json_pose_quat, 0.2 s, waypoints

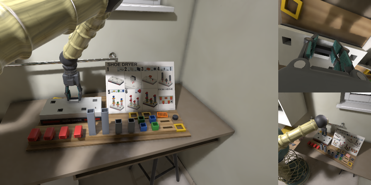R 756 31 92, 1 1 -100, 47 -88 0, 49. Camera 72 -561 633, 83 24 -51, 32 -95 6
{"arm": {"position": [0.756, 0.031, 0.092], "rotation": [0.004, -0.970, -0.244, -0.004], "gripper": 0.049}}

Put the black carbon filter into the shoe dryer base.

{"arm": {"position": [0.756, 0.031, 0.090], "gripper": 0.064}}
